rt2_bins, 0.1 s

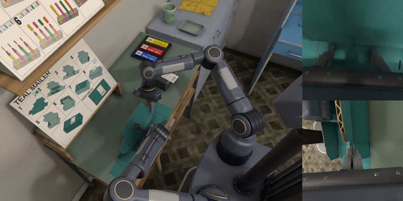R 498 -113 951, -21 31 -93, 97 -3 -23, 2. L 468 28 868, 45 -1 -89, -2 -100 0, 80. Base. Camera 167 392 1928, 30 -47 -83, -87 -49 -4

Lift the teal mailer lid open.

0 128 128 128 128 128 128 255 128 128 128 128 128 128 70 128 128 128
